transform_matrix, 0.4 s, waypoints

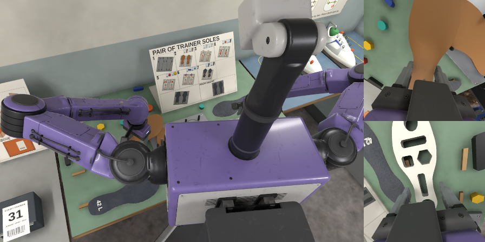R 454 -218 49, 13 4 -99, -95 -29 -13, 75. L 351 265 87, 5 8 -100, -62 -78 -9, 57. Base. Camera -231 190 968, 60 -10 -79, -10 -99 5
right matrix: 0.291 -0.948 0.127 0.454 -0.957 -0.288 0.042 -0.218 -0.003 -0.134 -0.991 0.049; gripper: 0.075
left matrix: 0.786 -0.617 0.048 0.351 -0.619 -0.782 0.077 0.265 -0.010 -0.090 -0.996 0.087; gripper: 0.057
base: 0.000 0.000 0.000

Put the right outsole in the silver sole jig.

right matrix: 0.291 -0.948 0.127 0.453 -0.957 -0.288 0.043 -0.218 -0.004 -0.134 -0.991 0.049
left matrix: 0.989 -0.147 -0.001 0.350 -0.147 -0.988 0.037 0.108 -0.007 -0.037 -0.999 0.087; gripper: 0.047
base: 0.000 0.000 -0.001
